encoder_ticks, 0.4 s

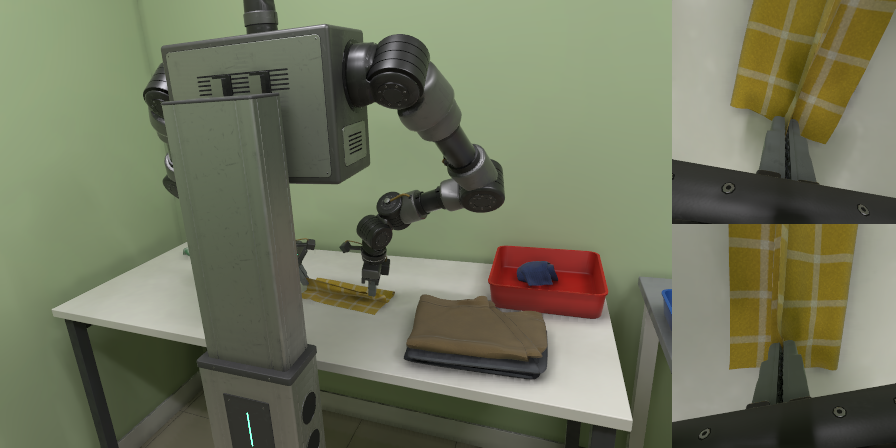R joints 43 23 -98 102 -44 -56 -137, 356 -80 46, 26 17 -95, 95 14 28, 2. L joints 41 36 -102 104 -15 -54 21, 385 151 42, 39 -19 -90, -92 4 -40, 2. Torso joints 931. Base. Camera -789 -499 636, 87 39 -30, 39 -92 -8
2539,2313,932,3205,1548,1408,490,2,2512,2454,890,3232,1883,1431,2289,2,931,0,0,2048

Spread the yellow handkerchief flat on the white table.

2520,2311,838,3201,1735,1357,395,4,2483,2449,801,3214,2120,1419,2144,0,931,0,0,2048
